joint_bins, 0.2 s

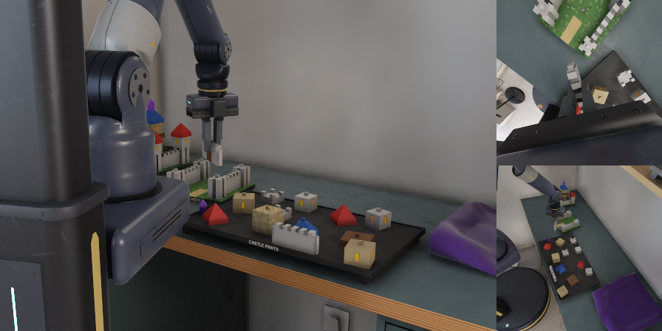R joints 7 39 98 2 42 -48, 479 -47 896, 3 2 -100, 64 -77 0, 13. Torso joints 527. Base. Camera -829 -439 1202, 94 22 -25, 23 -97 1

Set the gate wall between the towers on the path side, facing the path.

121 134 112 130 139 105 0 128 128 128 128
